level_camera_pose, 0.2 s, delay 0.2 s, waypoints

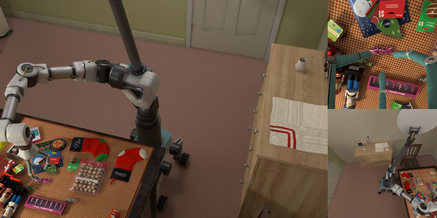R -617 1389 919, 0 100 1, 87 0 -49, 53, tips 0 -33 200, 28 17 200, -29 17 200. Base. Camera 2228, -1 72 69, 100 1 0
R346847480500600501587500451053t500500500i500500500m500500500 B500500500

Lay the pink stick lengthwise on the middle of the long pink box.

R345853477500600500587500451049t500502500i499499500m502499500
